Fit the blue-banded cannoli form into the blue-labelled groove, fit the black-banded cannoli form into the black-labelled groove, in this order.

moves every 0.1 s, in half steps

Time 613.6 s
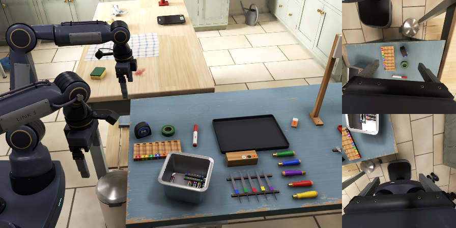C537 R440648404500600500495500400110e378589357 L454658508500600500505500600110e377593492

R498498498 L498498498500500500472
L502500496500502500500
L507504489502508502500
L516510480504516502500
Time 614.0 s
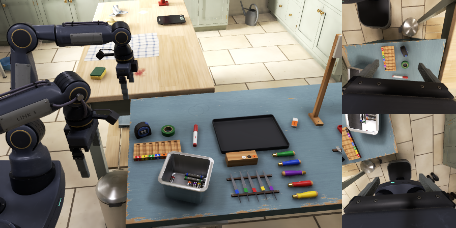C537 R440648404500600500495500400110e378589357 L455659507499600501509499600110e378594492

R498500498 L523516471504524504500
L530522463506530503500
L538524458506534503500
L540526456508536503500
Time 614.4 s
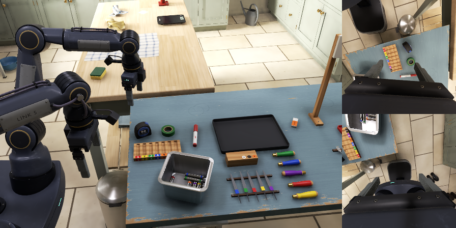C537 R440648404500600500495500400110e378589357 L461663500497600504527496596087e385595492

L542528455509536505500
L539528454509536505500
L541528453507538505500
L542526455507538505500
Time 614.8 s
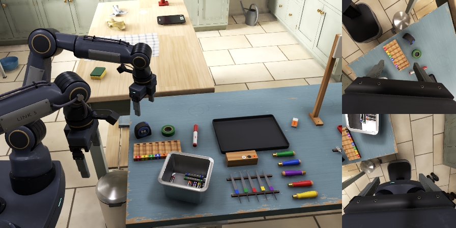C537 R440648404500600500495500400110e378589357 L471670490495599512555493583082e395598490

L540526456507538505500
L539528454508538503500
L539528454508538503500
L541528453509538505500
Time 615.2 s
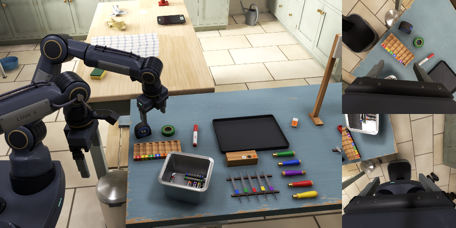C537 R440648404500600500495500400110e378589357 L480676481496598519576491565082e406602486

L544528455509538505500
L542526455506536503500
L540526456506536503500
L540528456509538505500
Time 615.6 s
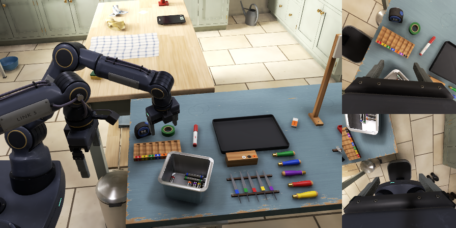C537 R440648404500600500495500400110e378589357 L489682472498597525590491542082e416607481

L542528455509538505500
L541528453507538505500
L541528453506538503500
L540528458508536503500
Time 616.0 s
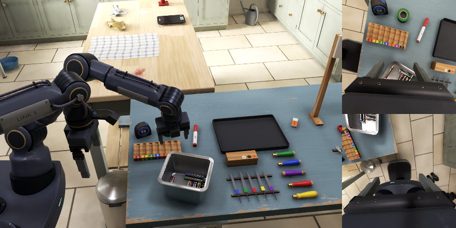C537 R441648404500600500495500400110e378589357 L498688463501595530598494516082e425613474

L542528455508538503500
L540528456509538505500
L542526455507538505500
L538524460506534503500
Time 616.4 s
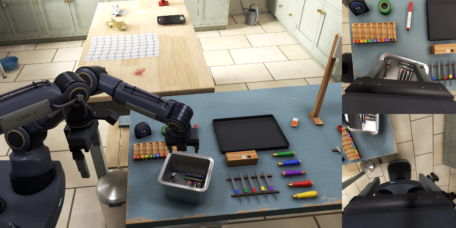C537 R440648404500600500495500400110e378589357 L507694454506594534599498489082e432621466

L534522462506532503500
L525518469506526501500
L518514480504518502500
L511506489502510500500
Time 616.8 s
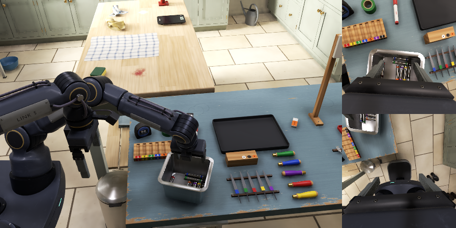C537 R440648404500600500495500400110e378589357 L512697449510593536596500473082e436627460

hold
hold
L496500500500500500500
hold
hold
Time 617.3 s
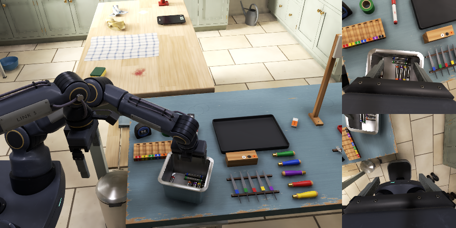C537 R440648404500600500495500400110e378589357 L513698448510593536596500472082e437628460

L498498500
L496496500
hold
hold
hold
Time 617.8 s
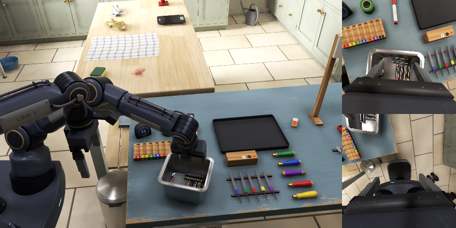C537 R440648404500600500495500400110e378589357 L512697448510593536596500472082e436628460

L500516502
L500536504
L503564508
L505580510
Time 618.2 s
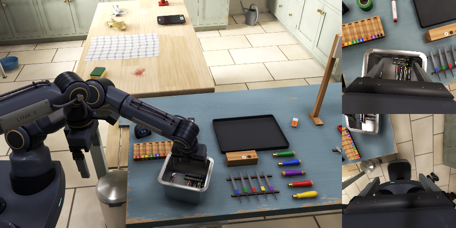C537 R440648404500600500495500400110e378589357 L513702449510593536596500472082e438630460

L505586512
L505574510
L503554508
L498536504
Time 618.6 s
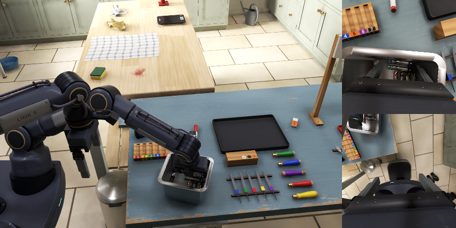C537 R441648404500600500495500400110e378589357 L514720451510593536596500472082e442637460

L498520502
L498512500
hold
hold
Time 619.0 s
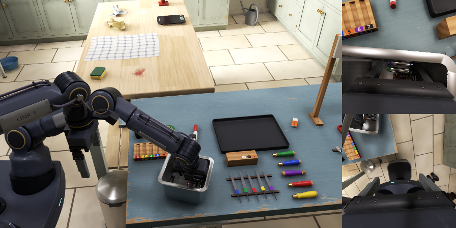C537 R440648404500600500495500400110e378589357 L514723452510593536596500472082e442639460

L498498500500500500484
hold
hold
hold
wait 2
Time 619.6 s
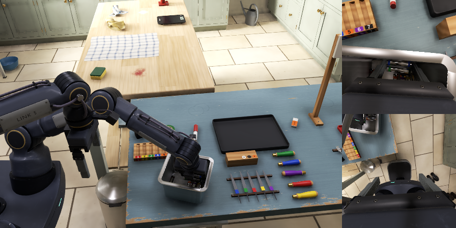C537 R440648404500600500495500400110e378589357 L514723452510593536596500472070e442639460

L498492498500502500500
L496482498
L491462495498506500500
L487444493496512502500
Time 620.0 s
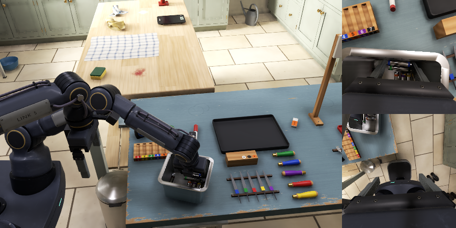C537 R441648404500600500495500400110e378589357 L514719451511593535595500469070e441636461

L483422492494518505500
L477410492495522507500e473452529
L474408501493526507500
L471416513493530509500
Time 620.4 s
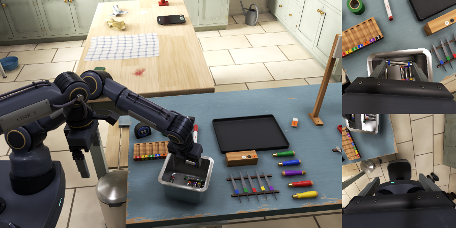C537 R440648404500600500495500400110e378589357 L509701450513595529589502454070e435626467

L469436527491534509500
L464452542491536509500
L458474557491536509500
L454492563491536509500
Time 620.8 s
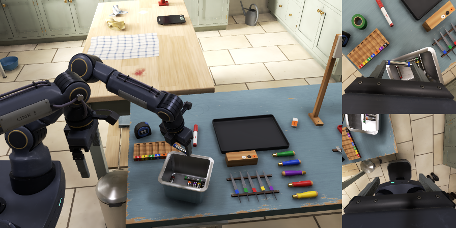C537 R440648404500600500495500400110e378589357 L502693459513597520574504433070e427617478

L449508572489538509500
L447516574489538509500
L447522572491538509500
L449528570491538509500
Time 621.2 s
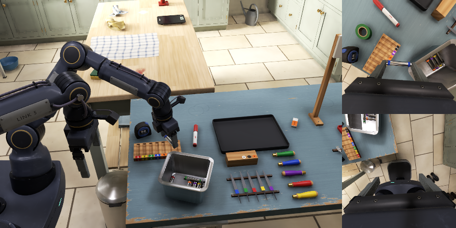C537 R440648404500600500495500400110e378589357 L491697474511599509552502415070e417613493

L452536561491536509500
L457544551491536509500
L460554542491538509500
L465556534491536509500
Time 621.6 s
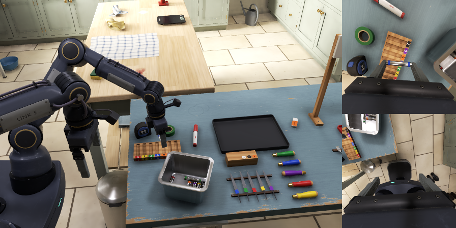C537 R440648404500600500495500400110e378589357 L483707485506600500528499404070e411614503

L469556527491534509500
L472548523493530507500
L480538518494522505500
L485524512496514502500
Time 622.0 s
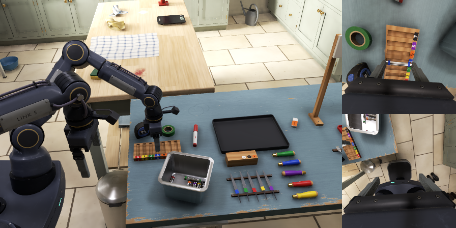C537 R440648404500600500495500400110e378589357 L479716490501600495510495401070e411619509

L492510505498508502500
hold
L498498498
hold
L498500498
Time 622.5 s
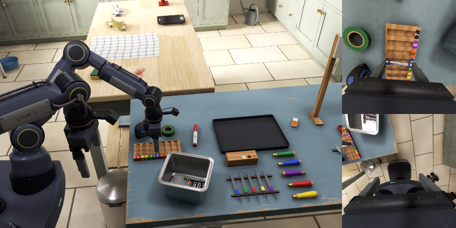C537 R440648404500600500495500400110e378589357 L478717490500600494507494400070e411620510

L498506498
L498512498
L498512500
L498506502
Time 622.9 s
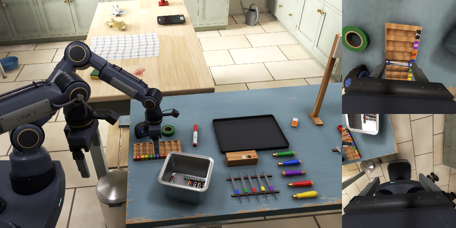C537 R440648404500600500495500400110e378589357 L478719490500600494507494400070e412621510

L498504500504500500500
L498504498508500499500
L498504496508500499500
L498502498508500499500
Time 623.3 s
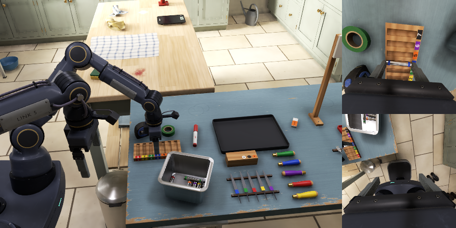C537 R440648404500600500495500400110e378589357 L478721490500600498507498400070e413621509

hold
L498500498
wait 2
L498500498500500500512
hold
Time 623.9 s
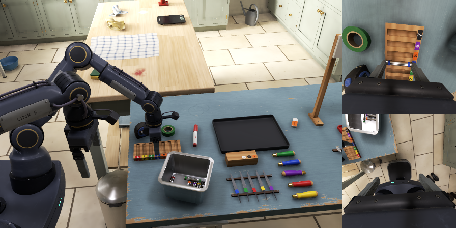C537 R440648404500600500495500400110e378589357 L478721490501600500507500400070e414621508

hold
hold
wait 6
L498496496
hold
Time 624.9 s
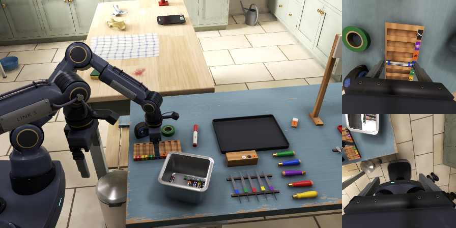C537 R440648404500600500495500400110e378589357 L478721490501600500507500400082e414621508

hold
hold
L500492500
L502484500
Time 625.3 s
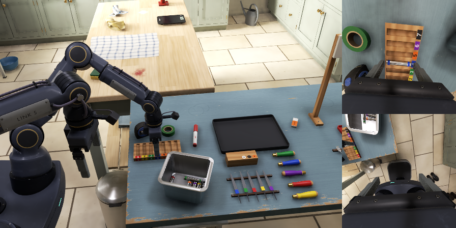C537 R440648404500600500495500400110e378589357 L478720490500600500507500400082e414620508

L506466497499502494500
L512450495499506490500
L523436490498508482500
L534430478498510478500
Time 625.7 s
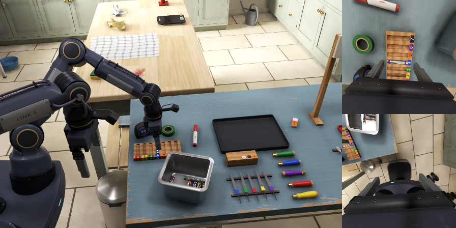C537 R440648404500600500495500400110e378589357 L482710489509600499503499400082e410616508

L546432461497514472500
L553442446497516472500
L555456434497514472500
L558466423497512474500
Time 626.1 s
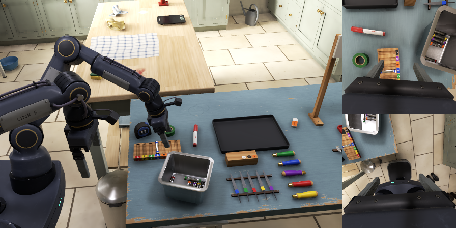C537 R440648404500600500495500400110e378589357 L493699477528596495493497400082e408613505

L559474411497512474500
L557482408498510478500
L554486406498510478500
L553490408498510478500
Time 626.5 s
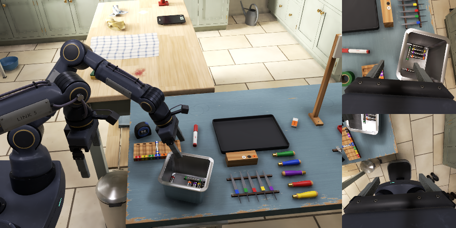C537 R441648404500600500495500400110e378589357 L505696459542590491485498401082e415614499

L553494410497512476500
L551498412497512476500
L544502425497512474500
L539504434495512474500
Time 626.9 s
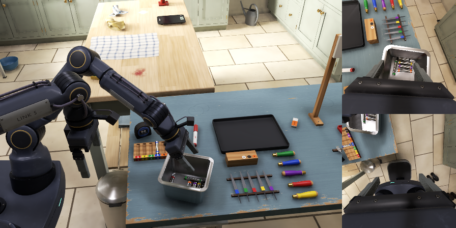C537 R441648404500600500495500400110e378589357 L516696442556582486476499403082e422617491

L527504451496510480500e520514482
L519502470499506486500
L508500485
hold
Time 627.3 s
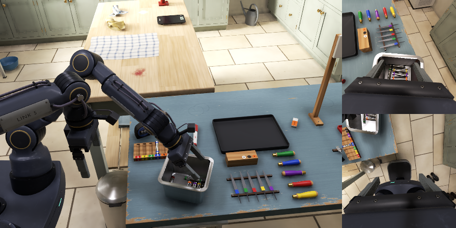C537 R440648404500600500495500400110e378589357 L520697436561577482472500404082e425619488

L498498500500500498500
hold
hold
L500510500
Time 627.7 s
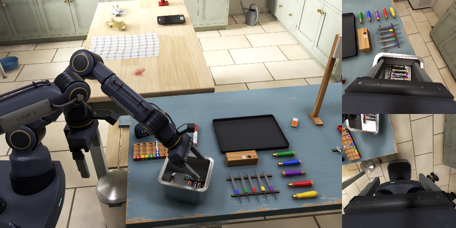C537 R440648404500600500495500400110e378589357 L520697437562576482472500404082e425618488

L500524500
L504546498
L506560495
L506572497
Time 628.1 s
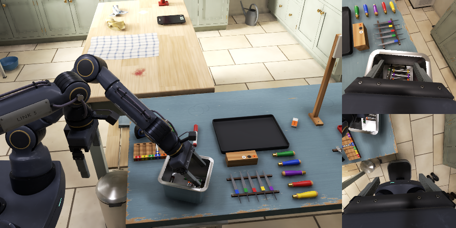C537 R440648404500600500495500400110e378589357 L521707436562577482472500404082e428621485

L506572499
L506564499
L504552498
L502534498
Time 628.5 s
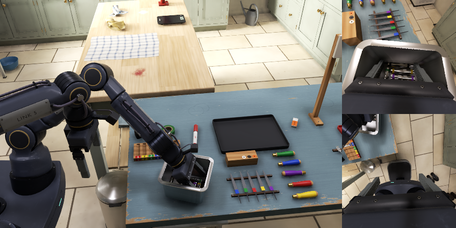C537 R441648404500600500495500400110e378589357 L522720436562577482472500404082e433627481

L502524500
L502512500
L500508500500500500484
L498502502
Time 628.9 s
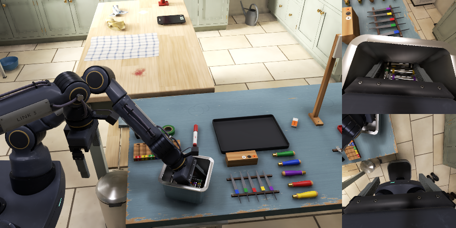C537 R440648404500600500495500400110e378589357 L523723436562577482472500404081e435629480

L499502506
hold
hold
hold
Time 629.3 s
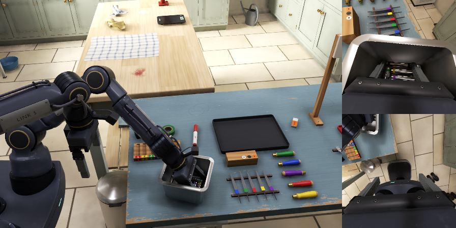C537 R440648404500600500495500400110e378589357 L523723437562576482472500404070e435629480

hold
hold
L496492500
L494484501
L490464501
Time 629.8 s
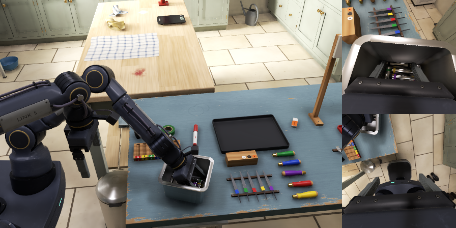C537 R441648404500600500495500400110e378589357 L523722437562577482472500404070e434628481

L484446502
L479424506500498504500
L473414511501496508500
L468410519499494514500
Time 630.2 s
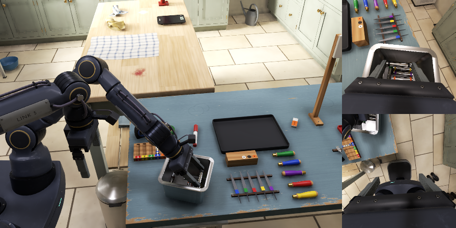C537 R440648404500600500495500400110e378589357 L520710438561578483473500404070e428621486

L465416530500492518500
L467438550501490524500
L469458568501488530500
L471484586501486532500
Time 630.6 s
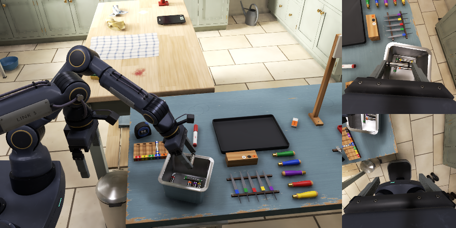C537 R440648404500600500495500400110e378589357 L512695448548587487481496402070e421617494

L470498596502484534500
L471508604502484536500
L471514602502484534500
L472524597501484532500
